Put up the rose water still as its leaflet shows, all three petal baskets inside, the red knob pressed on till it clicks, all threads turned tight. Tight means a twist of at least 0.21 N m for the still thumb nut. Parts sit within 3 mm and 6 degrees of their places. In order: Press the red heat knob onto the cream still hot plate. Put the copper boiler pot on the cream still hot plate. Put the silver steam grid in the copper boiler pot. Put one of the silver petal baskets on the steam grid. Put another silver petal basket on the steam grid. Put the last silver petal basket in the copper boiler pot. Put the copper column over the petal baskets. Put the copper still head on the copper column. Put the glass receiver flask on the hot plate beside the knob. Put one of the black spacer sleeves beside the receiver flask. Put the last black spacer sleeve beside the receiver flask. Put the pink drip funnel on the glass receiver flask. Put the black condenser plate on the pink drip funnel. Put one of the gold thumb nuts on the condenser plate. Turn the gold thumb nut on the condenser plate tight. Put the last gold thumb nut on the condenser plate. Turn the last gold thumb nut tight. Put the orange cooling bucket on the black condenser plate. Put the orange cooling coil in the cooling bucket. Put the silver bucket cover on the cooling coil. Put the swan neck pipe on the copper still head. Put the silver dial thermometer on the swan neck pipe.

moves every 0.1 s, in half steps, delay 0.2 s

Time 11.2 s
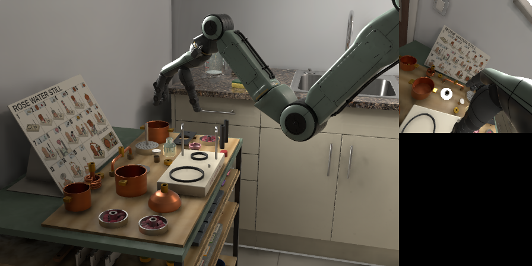C520 R484597599500600500414500551115t519487648i527625649m505626650r484626645e567592548

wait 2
Ri501500500m501500500r500488501
Ri502500500m502500500r500451492
Ri503500500m502500500r502429465
Rm502500500r503438437
Rr503470443
hold
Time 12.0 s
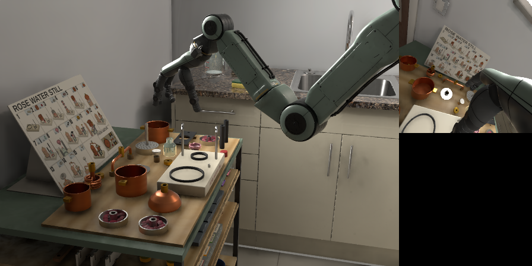C520 R484597599500600500414500551115t519487648i529625649m507626650r483578637e567592548

Rr500500491
Ri500499500r500500498
R505498506500498500500t500504501i500494501m500496500
R514494515500494500500t500507501i500491501m500493500
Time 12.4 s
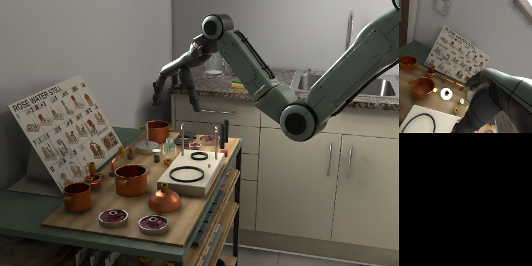C520 R484596599500600500414500551115t519487647i530625649m508626650r486548581e567592548

R528500529500488500500t500510501i500489500m500490500
R541512547500482500500t500510500i500489500m500489500
R555528561500476500500t500511500i500489500m500489500
R562538571500472500500t500511500i501490500m500489500
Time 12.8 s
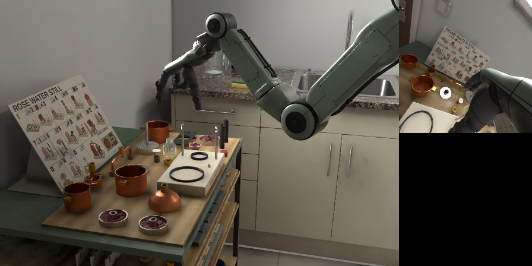C520 R487596602500600500411500546104t520494649i530615650m508619650r486548580e568592550

R566548573500470500500t500511500i500489500m500489500
R565554571500470500500t500511500i500489500m500489500
R564560569500472500500t500511500i500489500m500489500
R560562567500474500500t500510500i500489500m500489500
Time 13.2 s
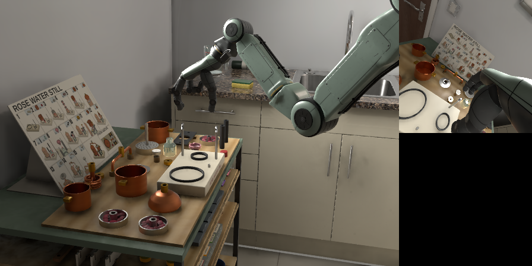C520 R500604617500600500404500527077t520507649i531602650m508605650r486548580e577592558

R556568563500474500500t500510500i500495500m500488500
R554574560500476500500t500509500i500495500m500495500
R545578551500480500500t500502500i500496500m500495500
R536578540502484499500t500503500m500497500
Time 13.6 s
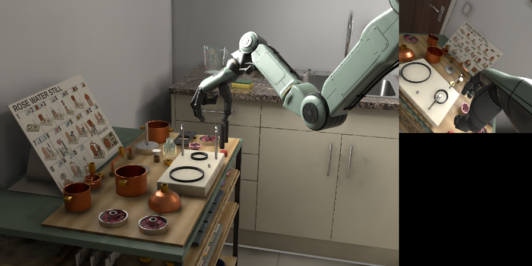C520 R513618632500600500400500506051t520520649i531589650m508591650r486548580e584591566

R525568526502490499500t500500499i500499500m500499500
R517558515502494499500t500509499i500496499m500496499r500500498
R506544508503496500500t500501500i501500500m500499500r500500499
R502530503t500501500i500499500m500498500
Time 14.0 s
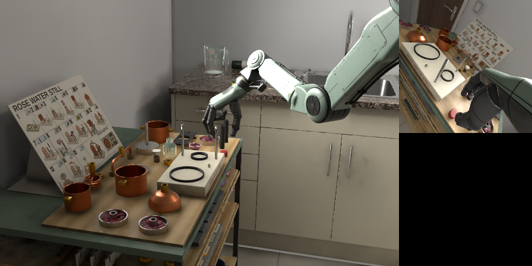C520 R521633640500600499400500494043t520524649i530586650m508587650r486548580e588588571

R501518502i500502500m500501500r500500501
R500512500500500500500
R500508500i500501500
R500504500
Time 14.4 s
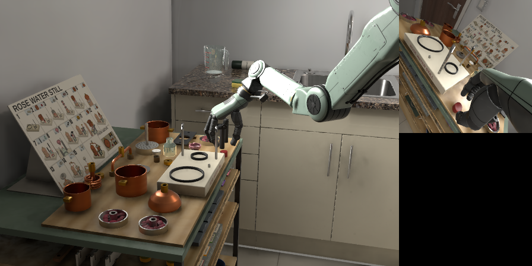C520 R523643642500600500400500491039t520527648i531585650m508585650r486548579e588588572

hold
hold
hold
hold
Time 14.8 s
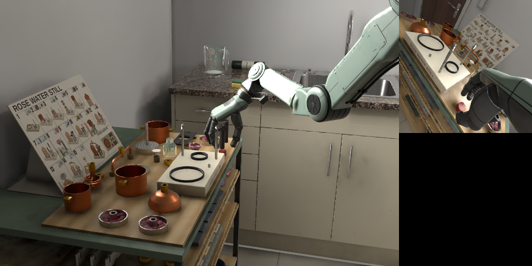C520 R523644642500600500400500491040t520527648i531586650m508586649r486548580e588588572

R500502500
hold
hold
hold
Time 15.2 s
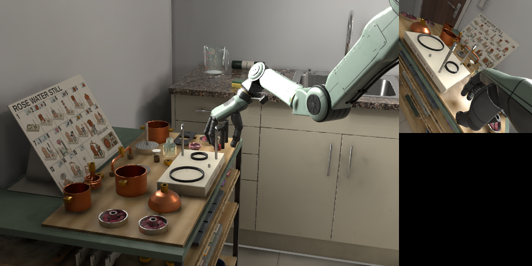C520 R523644642500600500400500491040t520527648i531586650m508586649r486548580e588588572

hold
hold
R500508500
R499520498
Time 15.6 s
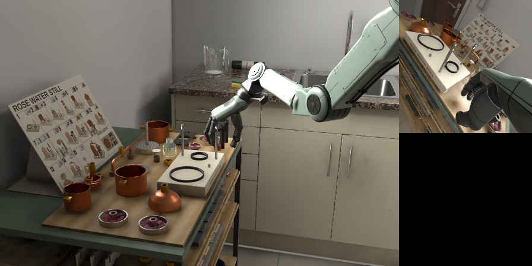C520 R523644642500600500400500491040t520527648i531586650m508586649r486548580e588588572

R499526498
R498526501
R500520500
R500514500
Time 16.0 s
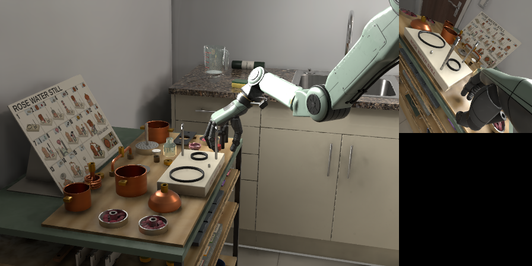C520 R522648642500600500400500491040t520527648i531586650m508586649r486548580e588587572

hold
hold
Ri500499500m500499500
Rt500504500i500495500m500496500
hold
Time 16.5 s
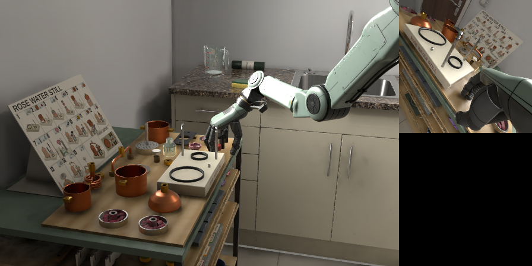C520 R522651642500600500400500491040t520527648i531586650m508586649r486548580e588587572

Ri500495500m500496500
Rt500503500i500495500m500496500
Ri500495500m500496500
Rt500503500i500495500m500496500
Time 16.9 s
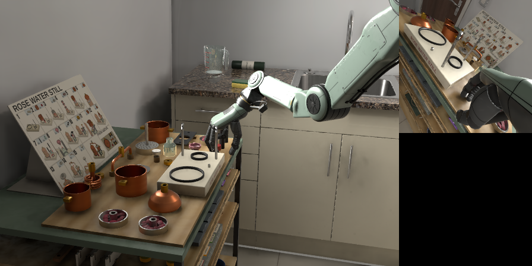C520 R522651642500600500400500491031t520530648i531580650m508581649r486548580e588587572

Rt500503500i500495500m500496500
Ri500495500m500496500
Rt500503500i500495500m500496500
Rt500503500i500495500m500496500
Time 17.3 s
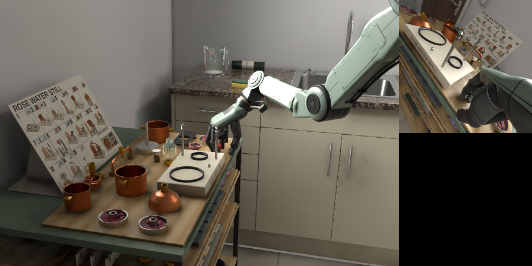C520 R522651642500600500400500491024t520533648i531575650m508577649r486548580e588587572

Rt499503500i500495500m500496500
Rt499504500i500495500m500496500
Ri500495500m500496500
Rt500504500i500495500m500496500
